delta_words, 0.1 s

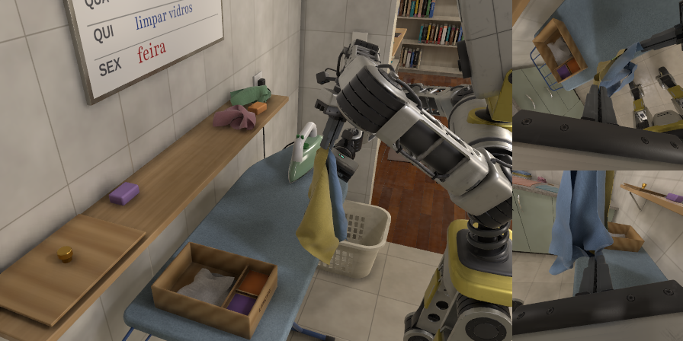R 170 618 986, -53 25 -81, -81 -43 40, 2. L 157 441 884, -32 94 -12, 86 34 37, 2. Base. Camera 1653, -1 50 87, 100 2 0

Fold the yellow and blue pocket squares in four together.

R right 9 up 5 away 9 tipaway 4 cw 1 tipright 5 open 1 L right 2 down 5 near 3 tipaway 3 cw 5 tipright 1 open 1
